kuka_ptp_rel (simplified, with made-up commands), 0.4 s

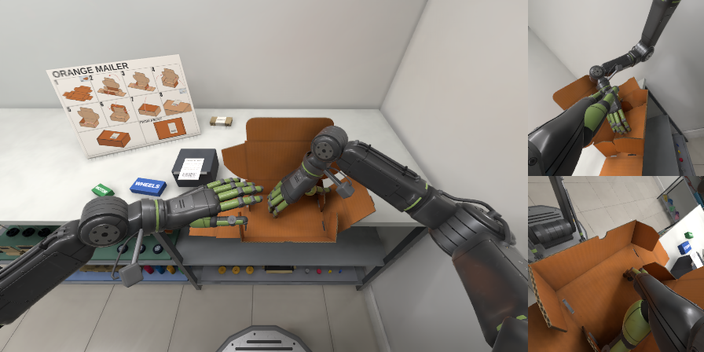R joints 58 31 -60 96 74 -89 -53, 462 -109 829, 20 -30 -93, -26 90 -35, 96, tips 15 -37 106, 21 130 107, 4 130 108, -13 131 104, -30 124 84. L joints 15 55 -26 137 76 -43 -17, 348 80 918, 22 -46 -86, -34 79 -51, 30, tips 61 -101 75, 26 -141 100, 5 -151 104, -17 -139 103, -39 -120 88. Torso joints 368. Base. Head 0 47. Camera 99 1 1337, 68 0 -73, 0 -100 0

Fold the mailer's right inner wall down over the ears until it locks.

R: SET_thumb({thumb_x -0.1, thumb_y 0.0, thumb_z 0.9})
L: PTP_REL {A1 -2.64, A2 -2.33, A3 -3.79, A4 -5.56, A5 1.13, A6 3.35, A7 -9.25}
L: GRIP(29.1)
L: SET_thumb({thumb_x -5.9, thumb_y -2.5, thumb_z 0.3})
L: SET_ring({ring_x -0.6, ring_y -2.5, ring_z -1.6})
L: SET_little({little_x -0.2, little_y -1.6, little_z -2.1})
